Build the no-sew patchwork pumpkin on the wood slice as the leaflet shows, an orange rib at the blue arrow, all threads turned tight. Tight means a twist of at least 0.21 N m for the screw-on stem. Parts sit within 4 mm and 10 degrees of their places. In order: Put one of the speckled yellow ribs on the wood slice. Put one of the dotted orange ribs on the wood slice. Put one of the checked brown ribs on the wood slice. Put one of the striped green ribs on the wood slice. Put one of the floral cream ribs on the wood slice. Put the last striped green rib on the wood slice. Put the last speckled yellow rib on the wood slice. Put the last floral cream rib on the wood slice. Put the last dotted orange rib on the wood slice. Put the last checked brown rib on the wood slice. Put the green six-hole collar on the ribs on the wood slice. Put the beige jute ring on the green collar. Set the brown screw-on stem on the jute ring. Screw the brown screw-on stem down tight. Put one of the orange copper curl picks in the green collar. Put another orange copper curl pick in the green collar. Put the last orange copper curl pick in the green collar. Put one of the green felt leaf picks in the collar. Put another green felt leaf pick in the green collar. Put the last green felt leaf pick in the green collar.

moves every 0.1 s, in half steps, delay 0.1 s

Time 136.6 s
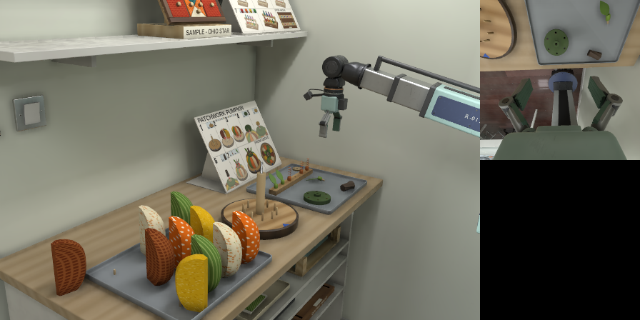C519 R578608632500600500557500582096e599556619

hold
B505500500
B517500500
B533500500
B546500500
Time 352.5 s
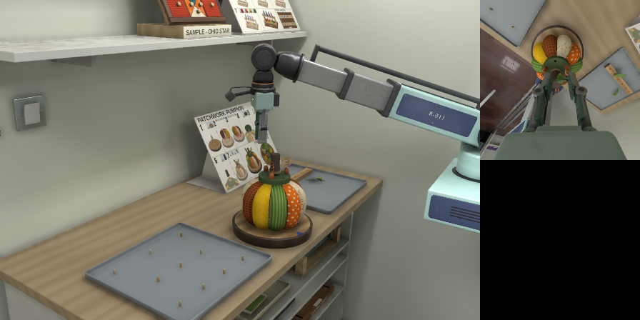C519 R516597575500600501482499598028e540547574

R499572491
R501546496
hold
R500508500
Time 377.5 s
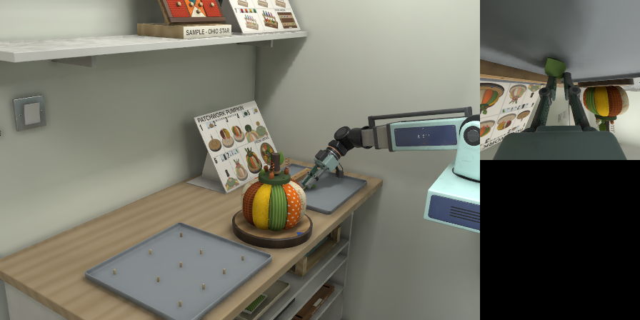C519 R566661656435568465547500412013e617616656

R483438493540474500500
R474448488561460498500
R467460486574450498500
R461476484580442493500
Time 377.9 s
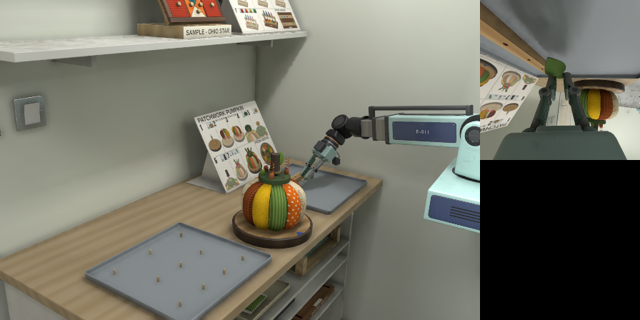C519 R564652655440575472560519422013e614606652

R457486483580436491500
R455494482577434486500
R455498482576432484500
R454500480574430479500
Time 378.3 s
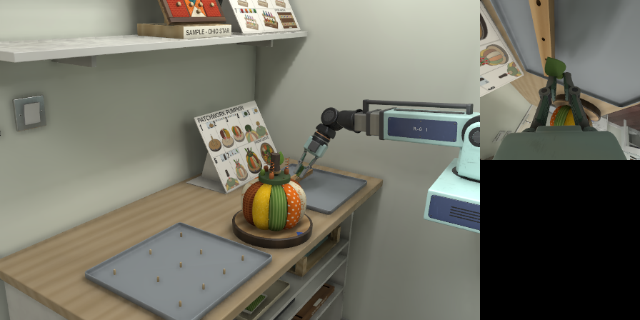C519 R557650652452587489582541461013e604598642

R453500481571428474500
R453500481568426469500
R453500481565426466500
R456498480559428464500
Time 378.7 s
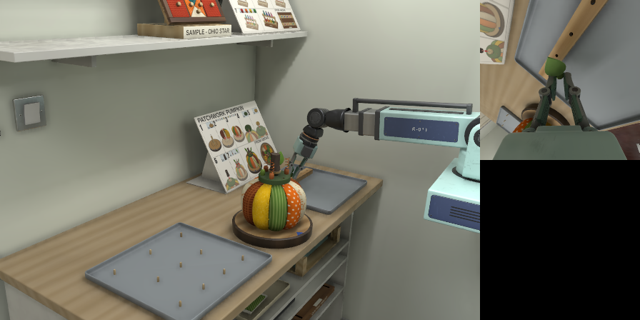C519 R550650649466594509594533512013e592595631

R456500480553434464500
R452506479541448469500
R450514478528462477500
R460526481517478486500
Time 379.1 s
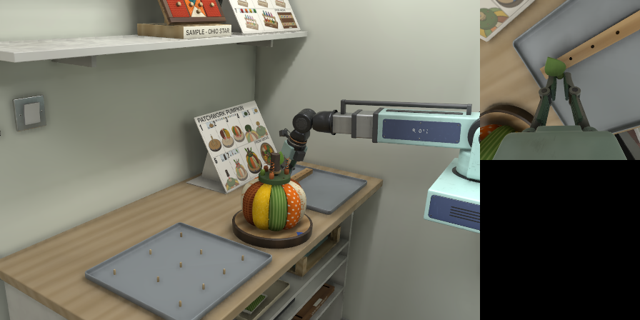C519 R543651646478594525586507550013e579595621

R474534488
R489528495
hold
hold
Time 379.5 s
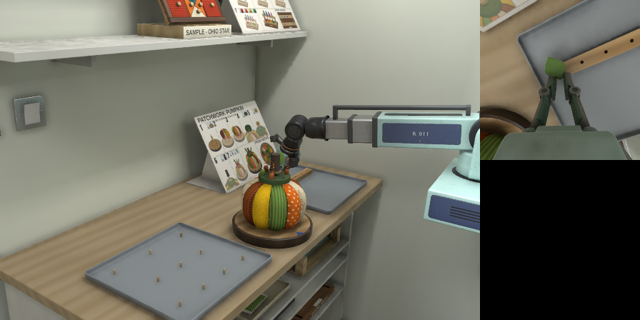C519 R538655644480594529583500556013e572599617

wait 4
R498502499
R498508499
R498512499
R498514499
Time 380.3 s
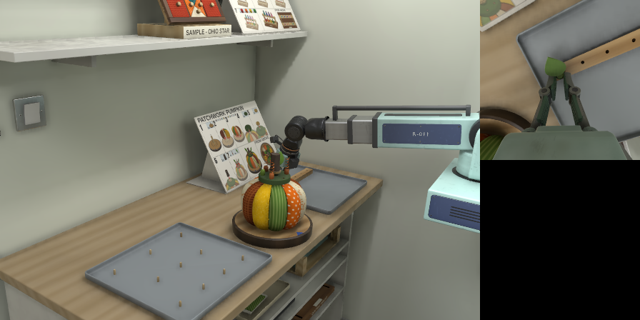C519 R538656644480594529583501556013e572600617

R498514499
R500514500
R500512500
R500510500
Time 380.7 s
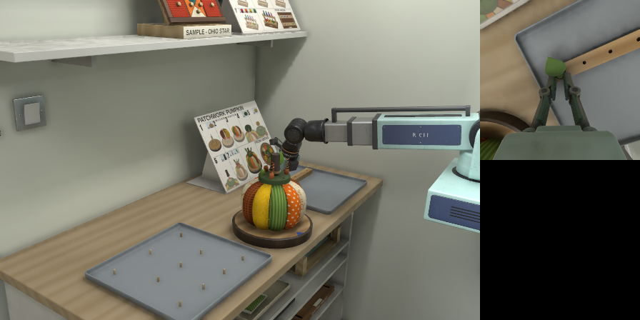C519 R538658644480594529583500556013e572601617

R500506500500500500510
R500502500500500500508
hold
hold
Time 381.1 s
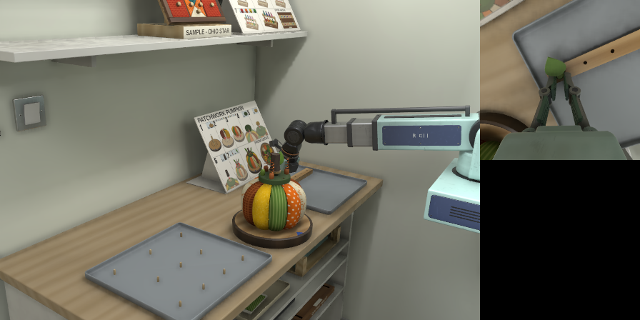C519 R538659644480594529583501556016e572602617

hold
hold
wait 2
R504484495
R507466490
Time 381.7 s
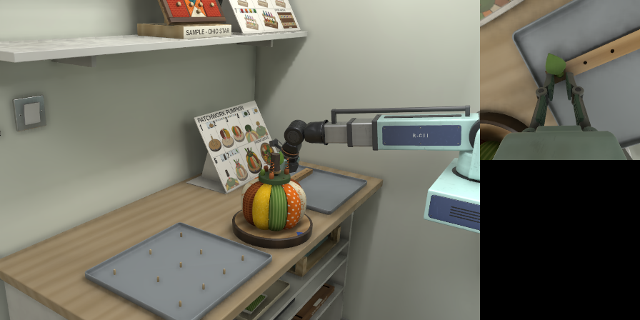C519 R538659644480594529583501556021e572602617

R509448484
R509440484499498497522
R502448492491488489500
R494462505483476480500
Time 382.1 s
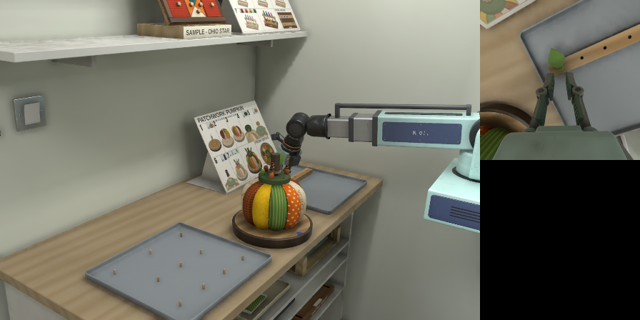C519 R539651642480594528583500556021e573597616

R485476516471462470500
R480486523463454464500
R479488527461452465500
R479490527463456470500
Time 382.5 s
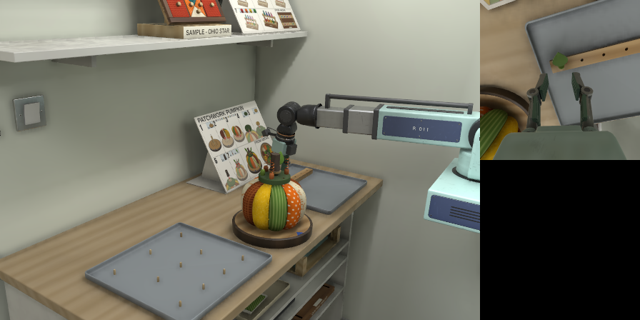C519 R537647644492599511570498572043e566591624

R479490527472468481500
R477490526
R483492520493492496500
R490496512
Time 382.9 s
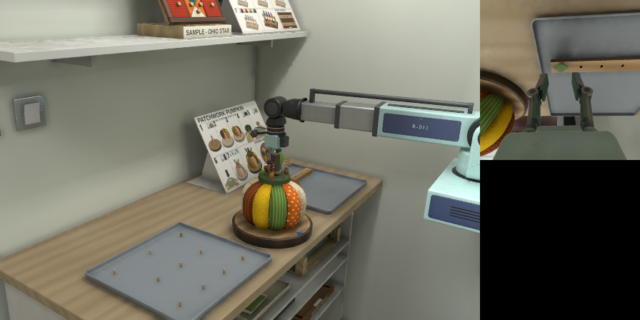C519 R534646648502600496556502583043e555589638

hold
hold
R499500502
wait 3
R500520500499502497500
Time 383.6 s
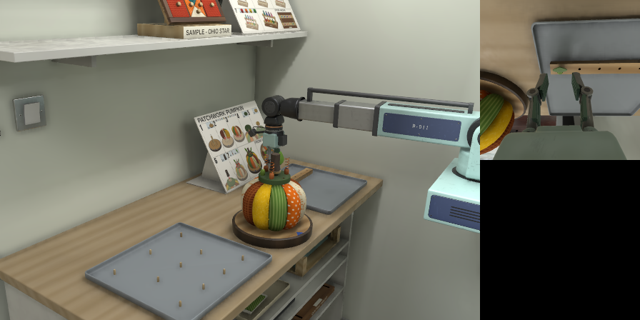C519 R533645649503600496556502583043e553588640

R501540498497506497500
R501552498497506497500
R501552498
R503536499
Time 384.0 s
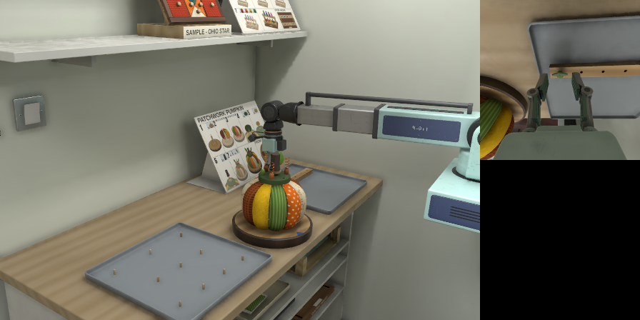C519 R533651649504600494558502582043e553592640

R501520498
hold
R501502498500500500460
R500500500500500500460
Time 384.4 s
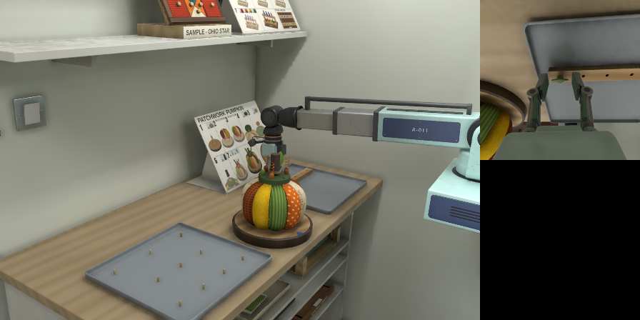C519 R533655649504600494558503581043e553596640

R500500500500500500460
hold
hold
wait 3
R500480500
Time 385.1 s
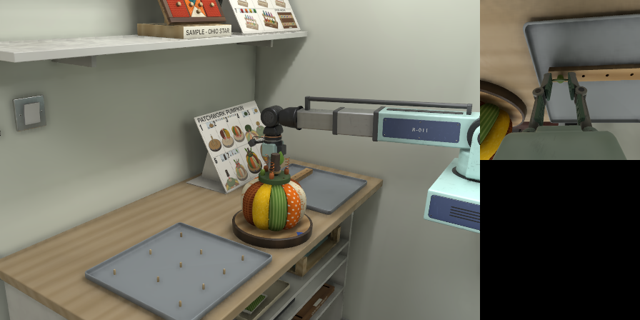C519 R533655649504600494558503581028e553596640

R501456498500498500500
R505422489500492500500
R512400474500482500500
R522394448499456502500
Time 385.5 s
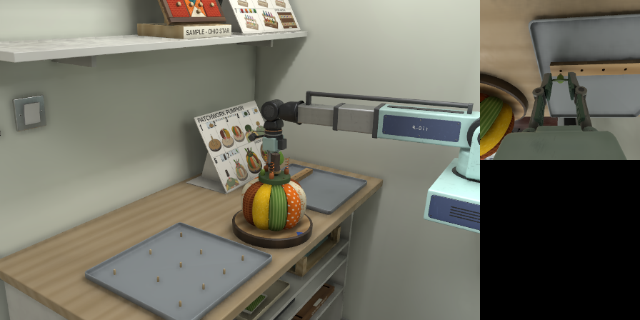C519 R534647648504600494556503583028e553591640

R532400424499430504500
R537414407498410506500
R541424402498398506500
R541430400498394506500
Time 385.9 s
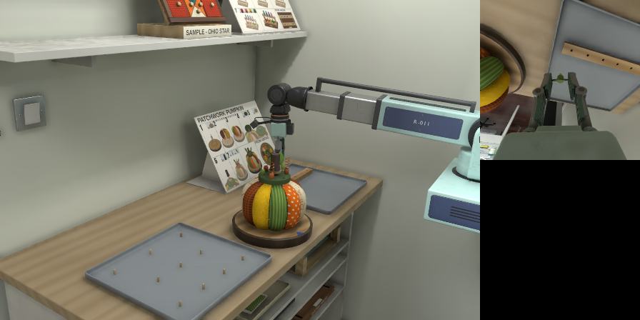C519 R538631637504600495522504597028e558578630

R539432399498392506500
R538434399498392506500
R531434399498392506500
R524434396498392506500
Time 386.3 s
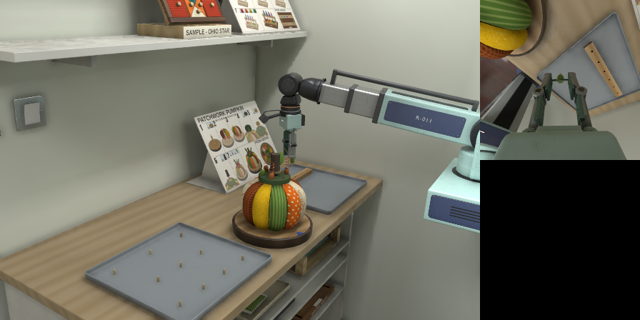C519 R544620621503600497464504593028e565568615

R515432396499390504500
R505432395499390504500
R494432396499390504500
R486432395499392504500
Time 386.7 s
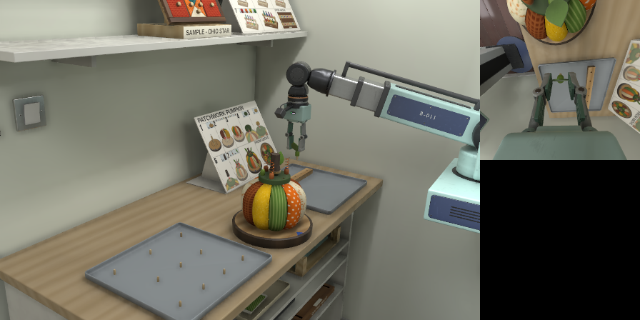C519 R547609604502600498417502556028e569559600

R478432395499392502500
R474434396499392502500
R469436396499392502500
R469446398499396502500
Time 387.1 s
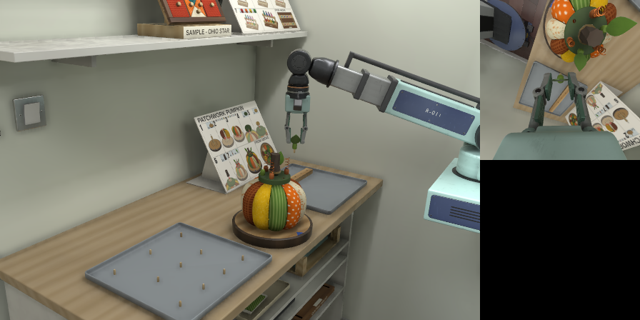C519 R543598587501600500400501500028e567550586

R470462401499402502500
R471496410499414502500
R476534421499428502500
R482568444499448502500
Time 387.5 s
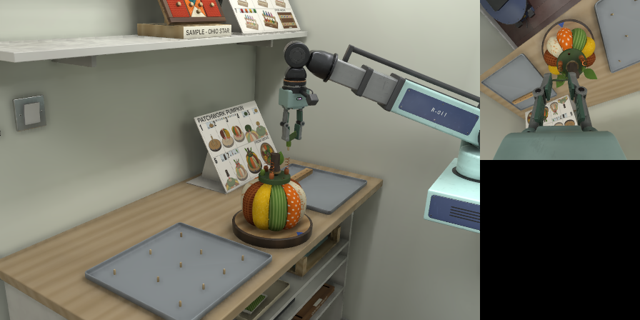C519 R538594572500600500414500449029e562544572

R490586465499468502500
R495584484
R498568493500492500500
R501542498
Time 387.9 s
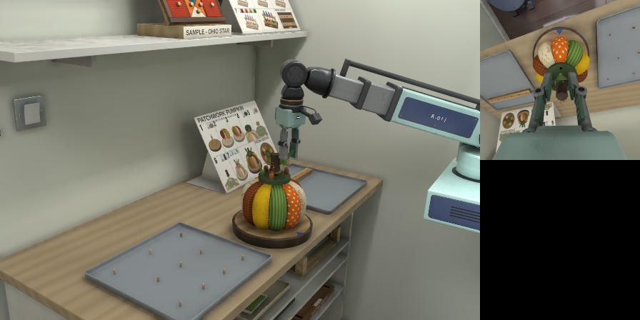C519 R536606566500600500425500434029e561554566

R501522498
R500508500
hold
hold
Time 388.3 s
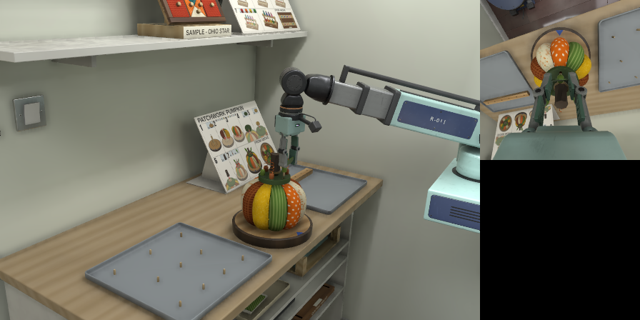C519 R536610566500600500425500433028e561559566

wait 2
R500502500
R500506500
R500510500
R500514500500502500500
R500514500
